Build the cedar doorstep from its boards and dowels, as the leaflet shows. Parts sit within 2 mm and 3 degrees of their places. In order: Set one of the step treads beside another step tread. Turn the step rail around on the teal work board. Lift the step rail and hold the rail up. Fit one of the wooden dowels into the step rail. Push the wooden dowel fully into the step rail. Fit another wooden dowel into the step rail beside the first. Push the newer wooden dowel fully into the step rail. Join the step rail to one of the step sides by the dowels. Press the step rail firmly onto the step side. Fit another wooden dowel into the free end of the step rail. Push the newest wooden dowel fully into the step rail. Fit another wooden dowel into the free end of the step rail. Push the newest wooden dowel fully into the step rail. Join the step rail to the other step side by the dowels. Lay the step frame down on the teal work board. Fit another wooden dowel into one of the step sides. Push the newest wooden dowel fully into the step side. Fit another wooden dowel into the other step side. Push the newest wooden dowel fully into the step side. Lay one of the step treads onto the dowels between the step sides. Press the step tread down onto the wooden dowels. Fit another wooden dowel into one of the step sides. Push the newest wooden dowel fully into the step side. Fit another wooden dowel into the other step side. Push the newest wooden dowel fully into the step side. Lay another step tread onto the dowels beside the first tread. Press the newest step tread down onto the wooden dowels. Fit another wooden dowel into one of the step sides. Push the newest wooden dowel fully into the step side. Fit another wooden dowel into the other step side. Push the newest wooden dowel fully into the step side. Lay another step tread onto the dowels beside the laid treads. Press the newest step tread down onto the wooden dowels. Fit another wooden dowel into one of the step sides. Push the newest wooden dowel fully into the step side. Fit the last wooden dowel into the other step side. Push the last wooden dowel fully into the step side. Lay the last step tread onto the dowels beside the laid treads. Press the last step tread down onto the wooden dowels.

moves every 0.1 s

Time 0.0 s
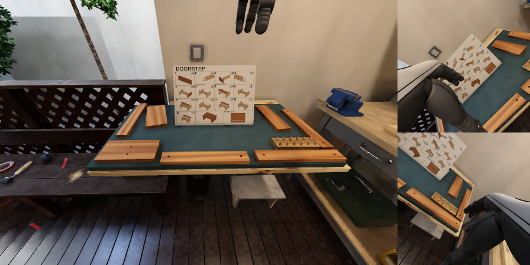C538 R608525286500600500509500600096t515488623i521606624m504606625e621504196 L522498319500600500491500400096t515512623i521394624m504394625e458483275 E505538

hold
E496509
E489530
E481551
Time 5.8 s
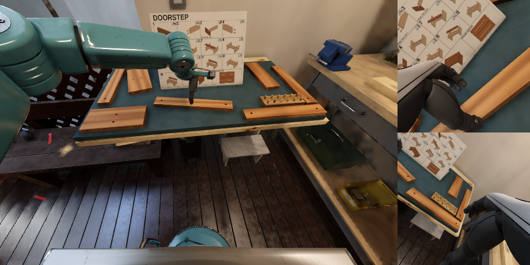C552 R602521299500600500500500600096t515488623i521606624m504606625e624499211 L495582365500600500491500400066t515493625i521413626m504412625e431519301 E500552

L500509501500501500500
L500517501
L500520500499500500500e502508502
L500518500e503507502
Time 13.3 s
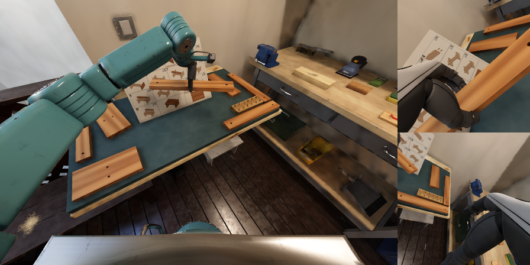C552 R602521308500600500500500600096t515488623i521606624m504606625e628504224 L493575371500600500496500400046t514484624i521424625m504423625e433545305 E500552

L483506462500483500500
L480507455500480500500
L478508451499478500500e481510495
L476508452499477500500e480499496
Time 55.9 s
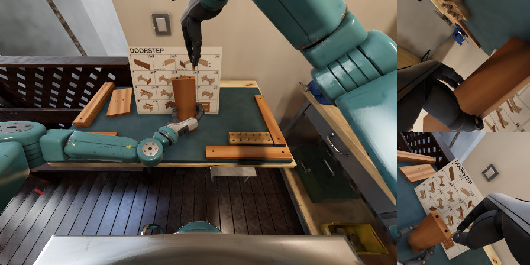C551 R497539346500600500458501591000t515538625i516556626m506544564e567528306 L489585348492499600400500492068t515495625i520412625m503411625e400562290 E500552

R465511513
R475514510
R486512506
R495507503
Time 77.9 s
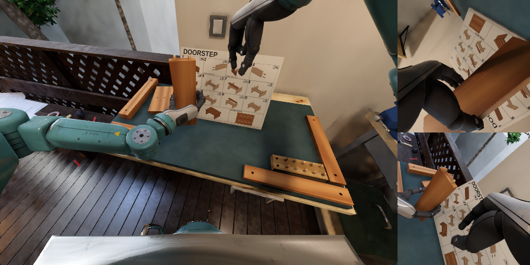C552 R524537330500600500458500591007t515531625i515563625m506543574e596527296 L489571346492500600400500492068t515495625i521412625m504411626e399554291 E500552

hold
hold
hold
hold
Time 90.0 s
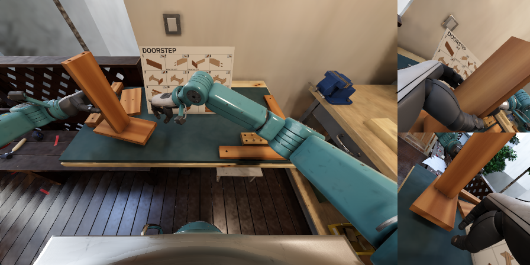C552 R465591340477597509414476545007t515531625i515563625m506543574e561569299 L423570339596501473473499404068t515495624i520412625m503411625e372555259 E500552

hold
hold
hold
hold
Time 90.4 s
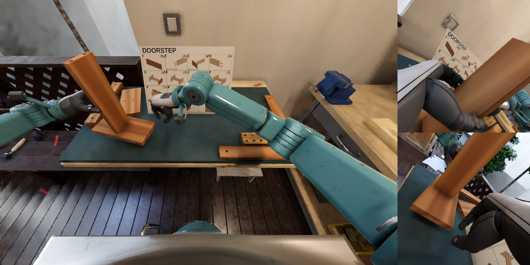C552 R465591340478597509414476545007t515531625i515563625m506543574e562569299 L423570339596501473473499404068t515495624i520412625m503411625e373555259 E500552

R502490499t499504500i500497500
R503479498500501500500t500506499i501495500
R505466498499503499500
R507455497499503499500t500505500i500495500 L502499500
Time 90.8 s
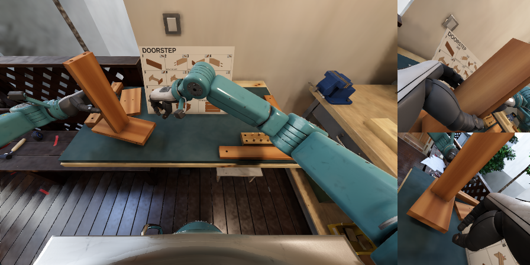C552 R467583339478597509415477547000t515536624i516559625m506543574e562566301 L423570339596501473473499404068t515495624i520412625m503411625e373555259 E500552

R508446496499503499500i500495500 L510499500500498500500
R509442496499504499500t499503500i500495500 L521500499500495500500
R510440496499504499500t500505500i501495500 L533500499500493500500
R510440495499504498500t500503499i500497499 L542500500500491500500
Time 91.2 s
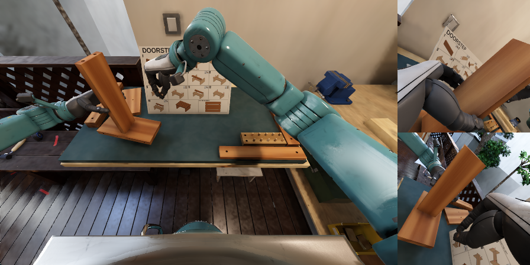C552 R471559338480598509417478551000t515540624i516554626m506543574e561552305 L431571339598501479479499402068t515495624i520412625m503411625e371555256 E500552

R511442495499504498500t501508498i501493498m500500497 L548500500500489499500
R513447494499504499500t501509497i502490496 L549500499501489499500
R520459492499506499500t500505499i500497499m500500497 L549500499501489500500
R529471488498507498500t500503499i500501500m500500498e517478500 L550500500500489500500
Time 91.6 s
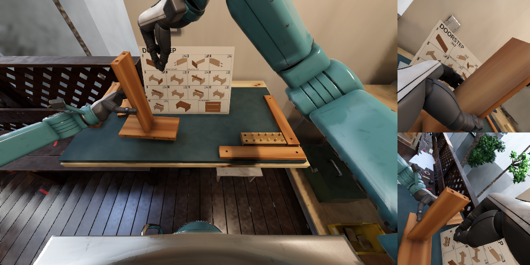C552 R475538336482598508420480556000t515540625i517550625m506544572e561538306 L449571339600501493493500400068t515495624i520412625m503411625e372558255 E500552

R540484484498509497500t500503499m500500501e535480497 L550500500500489500500
R549494480497511496500i500502500e544484494 L550500499500490500500
R554499477497512496500m500500502 L550500499500490500500
R555500477496513496500i500501500m500500502 L550501499500489499500
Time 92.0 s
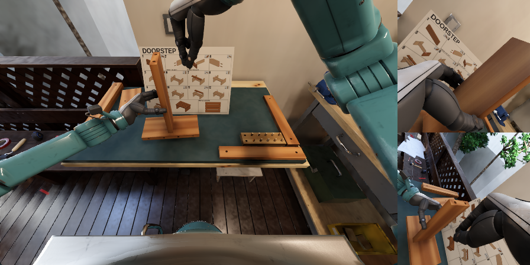C552 R497533327488599507430486570000t515539625i517550625m506543572e578532304 L473572340599501510510500401068t515495624i520412625m503411625e379572259 E500552

R556500477496513496500e542495487 L547501500501489499500
R556500477496512496500e546487481 L542502500501490500500
R556500477496512496500e550483474 L531508500500493500500e533530504
R555500477496512496500e548484470 L520516499500496500500e524522497
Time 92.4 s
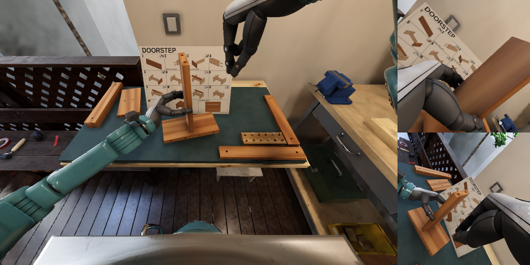C552 R521532317494600504444493582000t515539625i517550625m506543574e597527296 L491573340597500524524500403068t515495624i520412625m503411625e396590261 E500552

R550500479497511496500e543485467 L509523500500498500500e516517491
R543500482497510497500e535490470 L503523500e510513489
R531500487497507497500i500502500e523496479 L500519500e506508491
R519500492498504498500 L500513499
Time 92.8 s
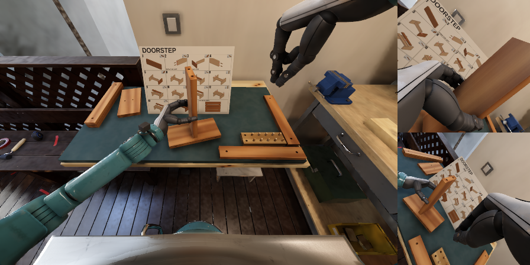C552 R539532309499600501456499590000t515539625i517550625m506543574e613523284 L493582341597500526526500403068t515495624i520412625m503411625e401596257 E500552

R502501502499502499500 L500509500
R486502511 L500508500
R471504520 L500506500
R461505527t500503499
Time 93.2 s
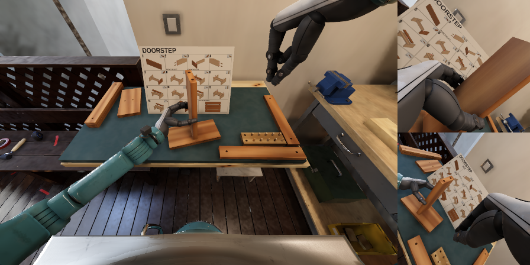C551 R535533313500600500458500591000t515539625i517550625m506543574e608523288 L493585341597500526526501403068t517495625i521412625m504411625e402598256 E500552

R454506532
R450507535 Lt501455490
R448507536
R449507536
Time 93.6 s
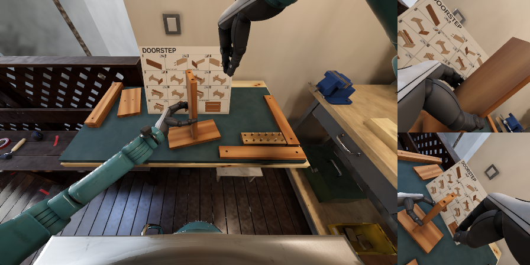C552 R515536327500600499457501591000t514539625i517550625m506543574e590522299 L493585341597499526526501403068t517495625i521412625m504411625e402598255 E500552

R454506533
R460505529
R470504521
R480503514
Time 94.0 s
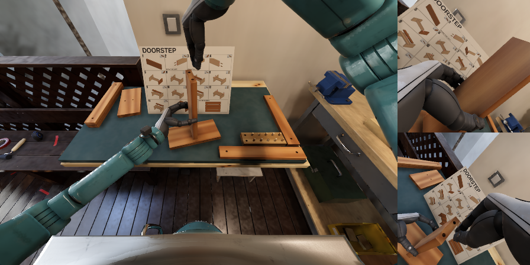C552 R498538339501600499458501591000t514539625i517550625m506543574e573521303 L493585341597499526526501403068t517495625i521412625m504411625e403598255 E500552

R490501507
Lt500455490
R500500501
hold
hold
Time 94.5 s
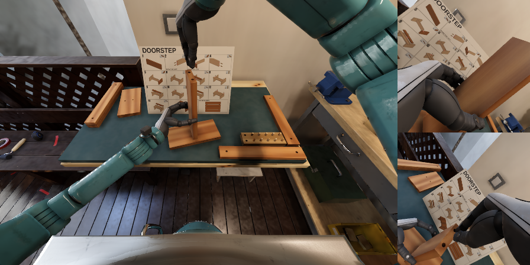C551 R495539341500600500457500590000t514539625i517550625m506543574e570521304 L493585341597499526526501403068t517495625i521412625m504411625e402598256 E500552

hold
Ri500502500
hold
hold
R500500501
hold
hold
Lt499455490
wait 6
Rt500502499
R500504500
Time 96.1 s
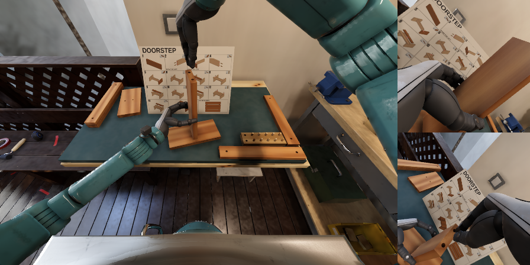C552 R495539341500600500457500590000t514539625i517550625m506543574e570521304 L493585341597499526526501403068t516495625i521412625m504411625e402598256 E500552

R501512500t500503499i500502500e505503500
R501516500t500504499i500501500m500500499
R501515500
R501513500 L500506500
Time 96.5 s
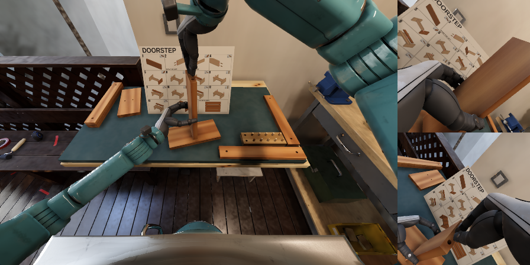C552 R495545341500600500457500590000t514539625i518550625m506543573e572523304 L493584341597499526526501403068t516495625i521412625m504411625e402598256 E500552

R500512501t500503499i500502500m500500499 L500508500
R500512501t500504499i500501500 L500510500
R500516501t500505498i500500499 L500511500
R500518502m500500499 L500511500
